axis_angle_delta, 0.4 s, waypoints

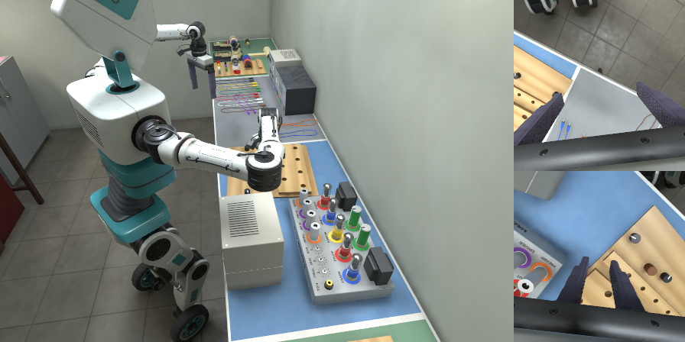R 385 -329 134, 1 0 -100, 11 99 0, 37. L 480 177 283, 0 0 -100, 0 100 0, 128. Base. Camera -259 -953 916, 52 56 -64, 72 -69 -1

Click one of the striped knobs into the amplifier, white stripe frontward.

right position: -2.9 7.9 -5.0; rotation: 0.03 0.02 1.00 17.9
base: 0.0 0.0 0.0
